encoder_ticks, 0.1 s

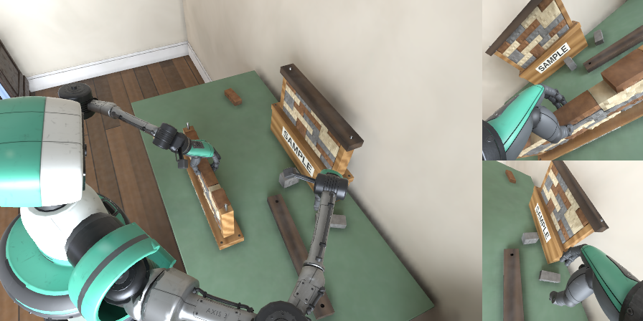R joints 105 74 -98 96 89 -55 6, 550 -353 1039, 0 0 -100, 96 29 0, 64, tips 15 7 124, 24 87 125, 6 86 125, -10 40 66, -21 39 59. L joints 82 42 -88 122 47 -69 61, 442 20 954, 0 0 -100, -91 41 0, 38, tips 15 -19 124, 24 -72 125, 6 -72 125, -10 -43 55, -22 -42 51. Torso joints 290. Base. Camera 13 -519 1837, 47 42 -78, 66 -75 0
3241,2890,927,3145,3061,1428,2121,64,15,7,124,24,87,125,6,86,125,-10,40,66,-21,39,59,2976,2527,1047,3431,2578,1263,2744,38,15,-19,124,24,-72,125,6,-72,125,-10,-43,55,-22,-42,51,290,0,0,2048

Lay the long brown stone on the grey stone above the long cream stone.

3205,2881,921,3112,3070,1468,2086,64,15,7,124,24,87,125,6,86,125,-10,41,66,-21,39,59,2974,2525,1046,3428,2576,1265,2744,26,14,-19,124,24,-71,125,7,-71,125,-10,-43,56,-22,-42,51,290,0,0,2048
